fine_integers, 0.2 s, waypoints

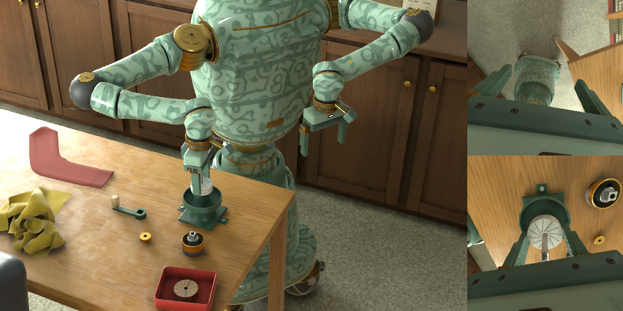R 351 -346 110, 1 0 -100, 69 -73 1, 56. L 397 1 139, -1 0 -100, 0 -100 0, 110. Camera 1687 -980 1268, -71 39 -59, 49 87 -1
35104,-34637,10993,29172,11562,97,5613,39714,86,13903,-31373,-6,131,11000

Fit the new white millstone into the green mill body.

35082,-34661,9993,29175,11559,132,4422,39719,123,13989,-31412,-116,1,11000
